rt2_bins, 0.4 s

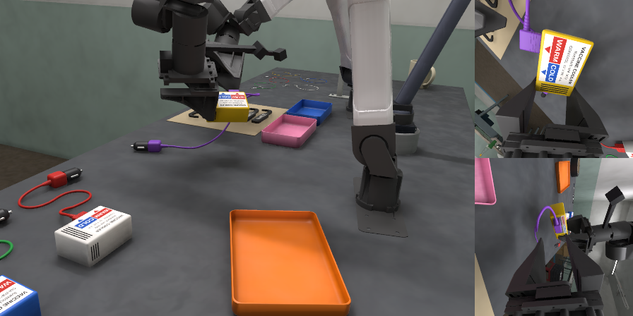R 349 72 130, -8 91 -40, -16 38 91, 41. L 378 184 104, 16 -35 -92, -37 85 -38, 54. Camera 167 963 319, 18 -91 -37, -98 -21 4

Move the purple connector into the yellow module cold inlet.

0 122 152 120 135 130 133 146 128 128 128 128 128 128 104
